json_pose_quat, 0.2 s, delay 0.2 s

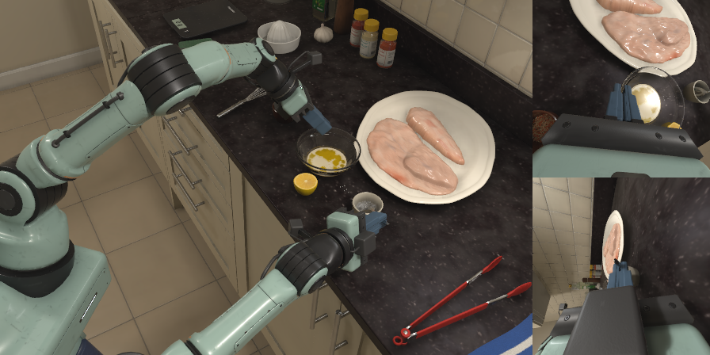R 579 333 975, 47 84 -28, 21 -41 -89, 1. L 430 581 970, 65 13 -75, 36 -92 16, 5. Camera 551 -339 1722, -19 68 -70, 96 26 0
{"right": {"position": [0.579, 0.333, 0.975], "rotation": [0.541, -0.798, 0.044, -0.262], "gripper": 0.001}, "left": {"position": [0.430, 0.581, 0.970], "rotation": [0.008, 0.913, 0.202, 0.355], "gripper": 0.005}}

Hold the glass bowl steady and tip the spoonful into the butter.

{"right": {"position": [0.582, 0.325, 0.982], "rotation": [0.611, -0.755, 0.091, -0.222], "gripper": 0.000}, "left": {"position": [0.431, 0.581, 0.970], "rotation": [0.007, 0.913, 0.202, 0.354], "gripper": 0.000}}
